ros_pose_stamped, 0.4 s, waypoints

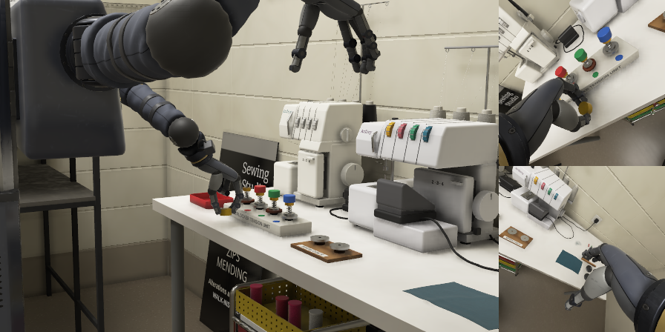R 380 -362 1138, 0 0 -100, 100 0 0, 96, tips 15 -12 123, 21 106 124, 4 106 125, -13 107 122, -28 104 102. L 455 231 783, 0 0 -100, -100 -8 0, 23, tips 15 -28 124, 24 -66 124, 6 -65 125, -10 -43 56, -22 -42 51. Base. Camera -169 -1252 1134, 42 90 -15, 91 -42 1
right_pose: {position: {x: 0.3802, y: -0.3624, z: 1.1381}, orientation: {x: -0.707, y: -0.707, z: 0.000, w: 0.000}}
right_gripper: {position: 0.0960}
right_thumb: {thumb_x: 0.0149, thumb_y: -0.0120, thumb_z: 0.1231}
right_index: {index_x: 0.0211, index_y: 0.1057, index_z: 0.1242}
right_middle: {middle_x: 0.0039, middle_y: 0.1063, middle_z: 0.1253}
right_ring: {ring_x: -0.0125, ring_y: 0.1067, ring_z: 0.1216}
right_little: {little_x: -0.0282, little_y: 0.1044, little_z: 0.1022}
left_pose: {position: {x: 0.4548, y: 0.2309, z: 0.7835}, orientation: {x: -0.736, y: 0.677, z: 0.001, w: 0.001}}
left_gripper: {position: 0.0228}
left_thumb: {thumb_x: 0.0148, thumb_y: -0.0277, thumb_z: 0.1239}
left_index: {index_x: 0.0236, index_y: -0.0658, index_z: 0.1244}
left_middle: {middle_x: 0.0063, middle_y: -0.0653, middle_z: 0.1251}
left_ring: {ring_x: -0.0100, ring_y: -0.0429, ring_z: 0.0559}
left_little: {little_x: -0.0218, little_y: -0.0416, little_z: 0.0506}
base: {forward: 0.0000, left: 0.0000, turn_left: 0.000}

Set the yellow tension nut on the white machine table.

right_pose: {position: {x: 0.3802, y: -0.3624, z: 1.1380}, orientation: {x: -0.707, y: -0.707, z: 0.001, w: 0.000}}
left_pose: {position: {x: 0.4548, y: 0.2306, z: 0.7576}, orientation: {x: -0.737, y: 0.676, z: 0.000, w: 0.001}}
left_gripper: {position: 0.0074}
left_thumb: {thumb_x: 0.0150, thumb_y: -0.0378, thumb_z: 0.1213}
left_index: {index_x: 0.0229, index_y: -0.0617, index_z: 0.1233}
left_middle: {middle_x: 0.0063, middle_y: -0.0597, middle_z: 0.1237}
left_ring: {ring_x: -0.0101, ring_y: -0.0431, ring_z: 0.0558}
left_little: {little_x: -0.0213, little_y: -0.0412, little_z: 0.0512}
